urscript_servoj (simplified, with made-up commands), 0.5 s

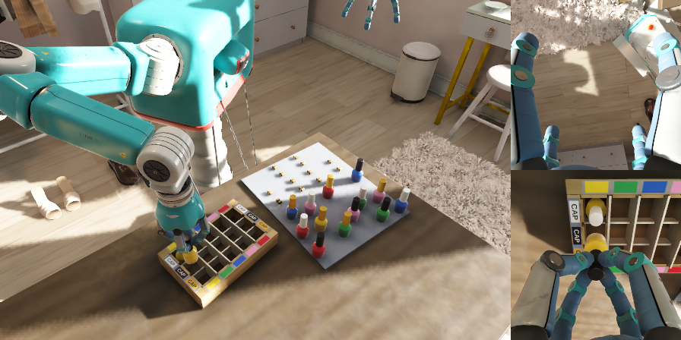R joints 76 129 -89 121 105 -71 -14, 252 -563 122, 0 0 -100, 94 33 0, 10, tips 0 -12 122, 12 0 123, 0 12 122, -12 0 123. L joints 114 57 -82 87 -63 98 -35, 476 193 302, 0 0 -100, 0 -100 0, 126, tips 0 73 123, 73 0 123, 0 -73 123, -73 0 123. Torso joints 374. Base. Camera 518 -907 692, -25 69 -68, 94 33 -1
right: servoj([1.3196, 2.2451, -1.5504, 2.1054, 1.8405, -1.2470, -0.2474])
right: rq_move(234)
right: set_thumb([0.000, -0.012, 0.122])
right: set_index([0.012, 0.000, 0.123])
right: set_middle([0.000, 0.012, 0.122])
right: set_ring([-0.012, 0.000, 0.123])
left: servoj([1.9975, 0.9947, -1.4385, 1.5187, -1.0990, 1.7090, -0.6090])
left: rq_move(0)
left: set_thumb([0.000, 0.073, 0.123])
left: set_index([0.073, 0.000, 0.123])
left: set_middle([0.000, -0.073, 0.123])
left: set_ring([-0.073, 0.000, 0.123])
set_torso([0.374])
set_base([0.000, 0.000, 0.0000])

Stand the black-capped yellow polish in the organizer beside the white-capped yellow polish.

right: servoj([1.3087, 2.2365, -1.5639, 2.1066, 1.8283, -1.2241, -0.2423])
right: rq_move(255)
right: set_thumb([0.000, 0.002, 0.114])
right: set_index([-0.010, 0.000, 0.109])
right: set_middle([0.000, -0.009, 0.110])
right: set_ring([0.010, 0.000, 0.109])
set_base([0.000, 0.000, 0.0004])
